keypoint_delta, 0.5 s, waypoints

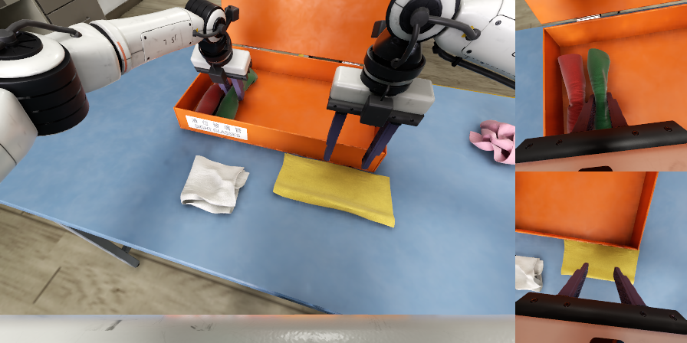R 172 362 289, 0 100 0, 96 0 -29, 61. L -65 437 581, 12 91 39, 96 0 -29, 26. Base. Head 0 55. Camera 460, 0 82 57, 100 0 0

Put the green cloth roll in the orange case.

R500500500 L501501500514501496481500505 B500500500
